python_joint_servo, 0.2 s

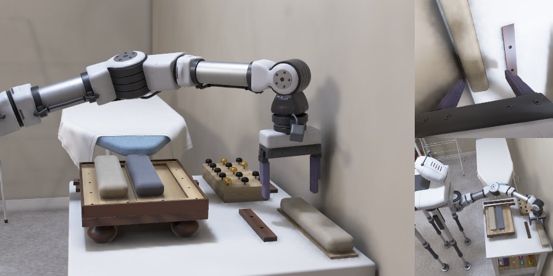R joints -8 108 102 55 71 88 -135, 876 -218 67, 6 0 -100, -100 0 -6, 91. Torso joints 487. Base. Camera 464 -1185 384, 24 95 -20, 97 -24 2
arm.servo_j([-0.139, 1.889, 1.787, 0.960, 1.235, 1.541, -2.356])
arm.gripper.move(0.091)
torso.move(0.487)
base.move(0.000, 0.000, 0.000)

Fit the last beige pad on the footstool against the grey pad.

arm.servo_j([-0.126, 1.859, 1.801, 0.932, 1.249, 1.522, -2.339])
